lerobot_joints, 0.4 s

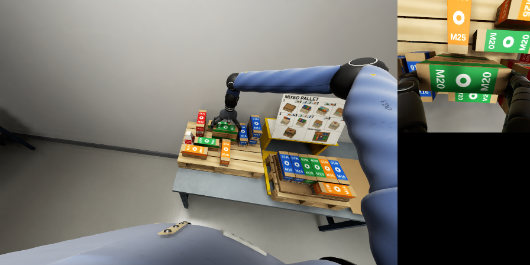R joints 90 18 -112 84 -68 1 64, 823 -39 248, 1 0 -100, -3 100 0, 152, tips 0 -101 171, 15 98 173, -15 99 173. Torso joints 900. Base. Camera 135 11 991, 63 13 -77, 20 -98 0
{"j1.pos": 89.8, "j2.pos": 18.4, "j3.pos": -112.2, "j4.pos": 84.2, "j5.pos": -67.6, "j6.pos": 1.5, "j7.pos": 64.5, "grip.pos": 100, "thumb_x.pos": 0.0, "thumb_y.pos": -100.8, "thumb_z.pos": 170.8, "index_x.pos": 15.2, "index_y.pos": 98.4, "index_z.pos": 172.7, "middle_x.pos": -15.2, "middle_y.pos": 98.8, "middle_z.pos": 172.8, "t1.pos": 900.2, "forward.pos": 0.0, "left.pos": 0.0, "turn_left.pos": 0.0}

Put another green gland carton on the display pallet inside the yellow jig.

{"j1.pos": 91.7, "j2.pos": 23.4, "j3.pos": -112.3, "j4.pos": 91.1, "j5.pos": -68.0, "j6.pos": 0.6, "j7.pos": 65.8, "grip.pos": 100, "thumb_x.pos": 0.0, "thumb_y.pos": -84.1, "thumb_z.pos": 177.9, "index_x.pos": 15.2, "index_y.pos": 86.2, "index_z.pos": 178.4, "middle_x.pos": -15.2, "middle_y.pos": 85.2, "middle_z.pos": 178.6, "t1.pos": 904.3, "forward.pos": 0.0, "left.pos": 0.0, "turn_left.pos": 0.0}
